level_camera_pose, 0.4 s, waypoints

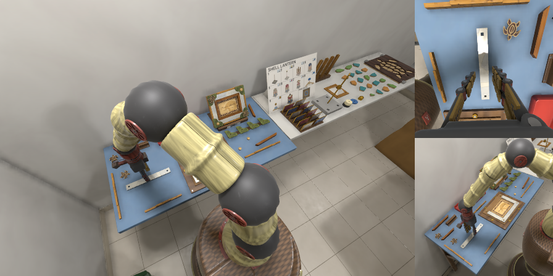R -305 834 372, 1 100 0, -44 0 90, 44. Base. Camera 899, 0 81 58, 100 -1 0
R424709343501600500456500590044 B500500500

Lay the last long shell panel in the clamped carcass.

R424719343500600500456500590043
